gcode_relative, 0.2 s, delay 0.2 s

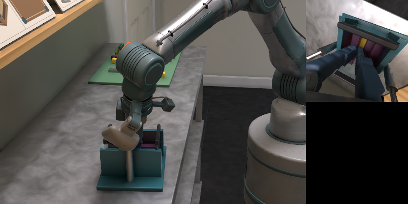R 330 521 55, 23 -23 -94, -36 88 -31, 3. Base. Camera -118 1297 574, 41 -81 -41, -90 -44 -2

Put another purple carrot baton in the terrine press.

G91 G1 X0.3 Y-1.2 Z0.0 A-0.4 B-0.4 C0.2 S6.7
